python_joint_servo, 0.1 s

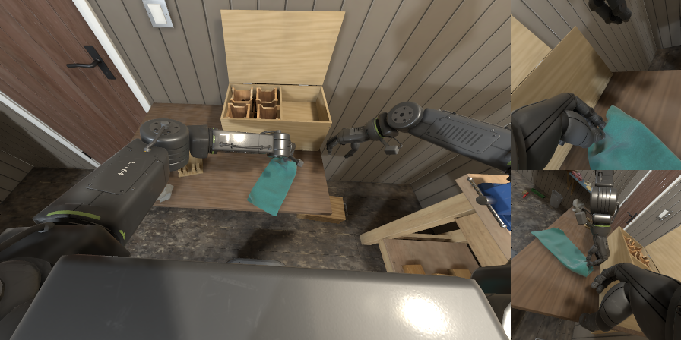R joints 88 65 -104 94 119 -49 -56, 508 -269 142, 0 0 -100, 34 94 0, 42, tips 13 12 104, 20 66 105, 6 67 105, -8 34 55, -18 33 50. L joints 73 6 -103 79 40 -52 67, 539 -104 51, 0 0 -100, -89 45 0, 0, tips 12 -34 104, 21 -41 105, 5 -39 104, -8 -36 47, -18 -35 43. Torso joints 757. Base. Head 3 57. Camera 124 1 613, 54 3 -84, 5 -100 0
right.servo_j([1.527, 1.130, -1.815, 1.638, 2.078, -0.848, -0.982])
right.gripper.move(0.042)
right.move_thumb(0.013, 0.012, 0.104)
right.move_index(0.020, 0.066, 0.105)
right.move_middle(0.006, 0.067, 0.105)
right.move_ring(-0.008, 0.034, 0.055)
right.move_little(-0.018, 0.033, 0.050)
left.servo_j([1.279, 0.107, -1.799, 1.372, 0.699, -0.912, 1.165])
left.gripper.move(0.000)
left.move_thumb(0.012, -0.034, 0.104)
left.move_index(0.021, -0.041, 0.105)
left.move_middle(0.005, -0.039, 0.104)
left.move_ring(-0.008, -0.036, 0.047)
left.move_little(-0.018, -0.035, 0.043)
torso.move(0.757)
base.move(0.000, 0.000, 0.000)
head.move(0.051, 1.002)

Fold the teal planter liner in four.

right.move_thumb(0.013, 0.011, 0.105)
right.move_index(0.020, 0.066, 0.106)
right.move_middle(0.005, 0.067, 0.105)
left.servo_j([1.299, 0.137, -1.789, 1.446, 0.702, -0.953, 1.181])
left.move_thumb(0.014, -0.048, 0.099)
left.move_index(0.017, -0.034, 0.102)
left.move_middle(0.005, -0.034, 0.101)
left.move_little(-0.018, -0.034, 0.043)
